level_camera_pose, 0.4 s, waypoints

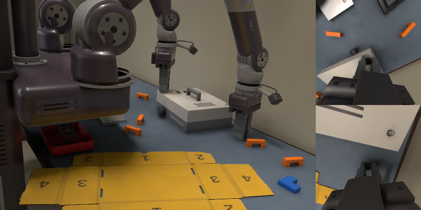R 262 347 831, 1 100 0, 67 -1 74, 19. L 37 271 1030, 0 100 0, 21 0 98, 18. Base. Camera 360, 2 31 95, 100 -6 0
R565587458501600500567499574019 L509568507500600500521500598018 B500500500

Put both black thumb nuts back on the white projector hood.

R565584458501600500567499574000 L509568507500600500521500598000
